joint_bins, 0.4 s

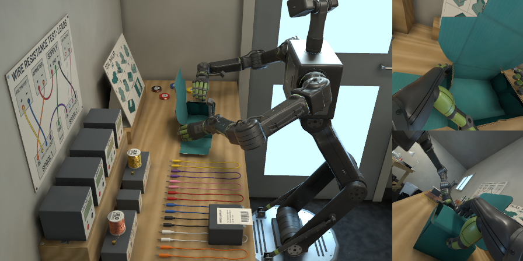R joints 36 53 -42 78 144 -72 -92, 461 -200 96, 5 70 -71, 5 71 71, 67, tips 14 2 124, 21 84 125, 4 84 125, -12 85 122, -27 85 111. L joints 75 37 -106 104 22 -24 137, 484 -24 42, -8 -82 -56, -98 -5 21, 96, tips 27 37 107, 22 -129 109, 4 -128 111, -12 -122 112, -28 -119 90. Torso joints 450. Base. Camera 449 1630 1051, 2 -85 -53, -100 -2 0

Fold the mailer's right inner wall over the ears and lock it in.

130 130 125 134 120 133 134 153 129 133 128 128 128 128 128 128 128 128 128 128 128 128 128 128 128 128 128 128 128 128 255 128 128 128 128 128 128 128 128 128 128 128 128 128 128 128 128 128 128 128
